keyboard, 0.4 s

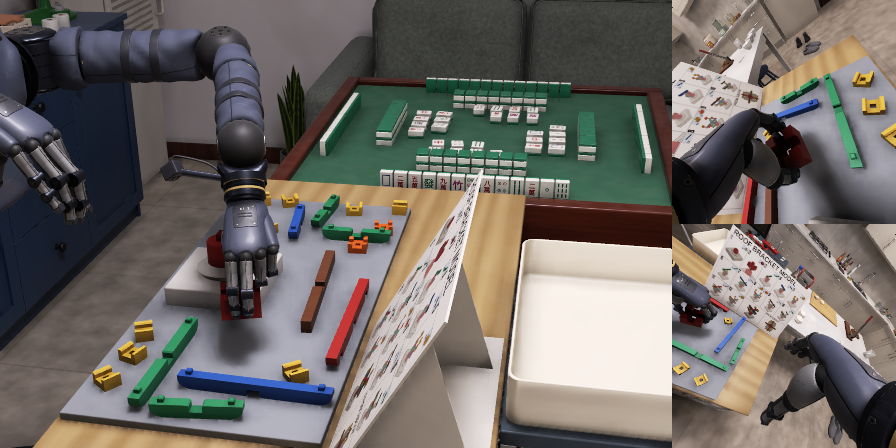R -346 414 999, 0 100 0, 96 0 -28, 96, tips 15 -12 123, 21 106 124, 4 106 125, -13 107 122, -28 104 102. L -150 657 1212, 1 100 -4, -11 4 99, 51, tips 15 -14 124, 24 -80 125, 6 -80 125, -10 -40 59, -21 -40 54. Camera 743, -1 41 91, 100 2 0

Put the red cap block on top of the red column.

L> a21 r38 w81 e9 x15 ring 0 -1 -2 little -1 -2 -2
